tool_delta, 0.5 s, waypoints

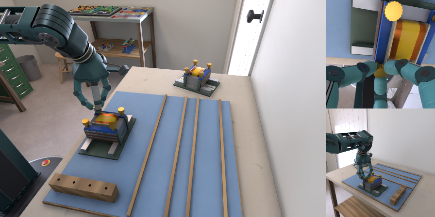R -212 354 445, -9 99 -11, -53 -14 -84, 13, tips 0 -15 152, 13 7 151, -13 8 152. Base. Camera 455, -2 64 77, 100 3 0

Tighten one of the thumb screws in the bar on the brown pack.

R500501499501487598499t500499500i501500500m499500500 B500500500
